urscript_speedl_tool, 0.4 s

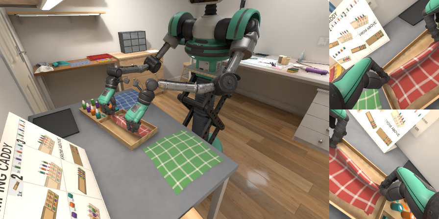R -296 447 701, 9 99 5, -55 9 -83, 0, tips 14 40 123, 22 47 124, 5 48 124, -10 43 56, -22 41 51. L -144 443 562, 2 100 9, 75 -8 65, 0, tips 13 -44 124, 23 -44 123, 7 -52 126, -10 -43 56, -22 -42 51. Base. Camera 512, -1 52 85, 100 2 0

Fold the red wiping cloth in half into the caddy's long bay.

speedl(in_tool([-0.007, 0.047, 0.028, 0.04, 0.01, 0.00]), a=5) # right
rq_move(255) # right
set_thumb([0.000, 0.000, 0.000]) # right
set_index([0.000, 0.000, 0.000]) # right
set_middle([0.000, 0.000, 0.000]) # right
set_ring([0.000, 0.000, 0.000]) # right
set_little([0.000, 0.000, 0.000]) # right
speedl(in_tool([-0.007, -0.044, 0.027, -0.05, 0.01, 0.00]), a=5) # left
rq_move(255) # left
set_thumb([0.000, 0.000, 0.000]) # left
set_index([0.000, 0.000, 0.000]) # left
set_middle([0.000, 0.000, 0.000]) # left
set_ring([0.000, 0.000, 0.000]) # left
set_little([0.000, 0.000, 0.000]) # left
set_base([0.000, 0.000, 0.000])
